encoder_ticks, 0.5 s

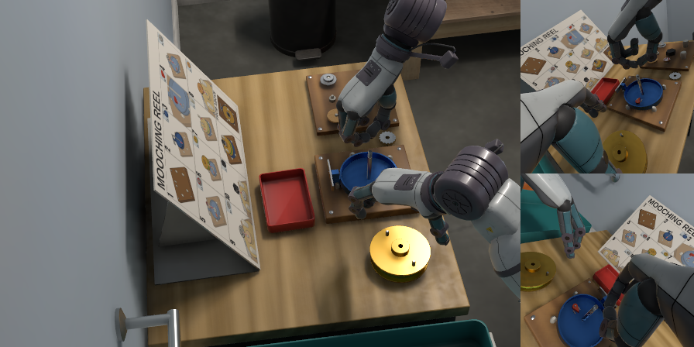R joints 133 3 -82 99 71 -71 53, 613 344 117, -4 3 -100, 67 74 0, 0, tips 24 48 133, 28 65 135, 8 55 86. L joints 1 71 64 124 94 -83 8, 511 512 114, -3 -12 -99, -97 24 0, 119, tips 21 14 152, 30 -129 154, 6 -130 154. Torso joints 272. Camera 399 1415 1311, 24 -60 -76, -95 -30 -6
3566,2082,1112,3174,2857,1236,2653,0,24,48,133,28,65,135,8,55,86,2057,2852,2777,3456,3113,1102,2138,119,21,14,152,30,-129,154,6,-130,154,272

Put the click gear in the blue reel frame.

3556,2160,1096,3282,2809,1199,2769,32,23,22,138,23,95,140,8,55,92,2057,2853,2777,3457,3113,1102,2139,119,21,14,152,30,-130,154,6,-130,154,272
